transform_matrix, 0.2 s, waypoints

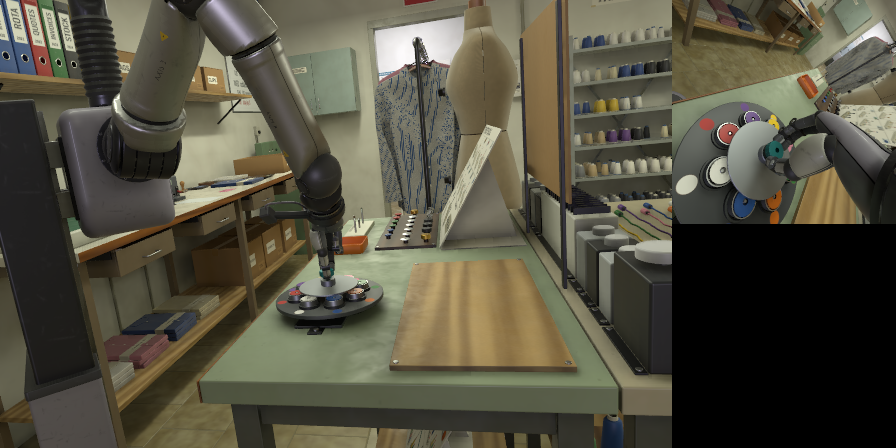R 312 -261 63, 0 1 -100, 56 83 1, 17, tips 12 24 104, 20 54 105, 6 53 104, -8 36 47. Base. Camera -76 -975 304, 49 85 -20, 85 -52 -11
matrix: -0.829 0.559 0.002 0.312 0.559 0.829 0.012 -0.261 0.005 0.011 -1.000 0.063; gripper: 0.017; thumb: 0.012 0.024 0.104; index: 0.020 0.054 0.105; middle: 0.006 0.053 0.104; ring: -0.008 0.036 0.047
base: 0.000 0.000 0.000

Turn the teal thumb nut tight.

matrix: -0.693 0.721 0.000 0.311 0.721 0.693 0.017 -0.260 0.013 0.012 -1.000 0.063; gripper: 0.002; thumb: 0.016 0.037 0.100; index: 0.019 0.050 0.103; middle: 0.005 0.052 0.104; ring: -0.008 0.035 0.048
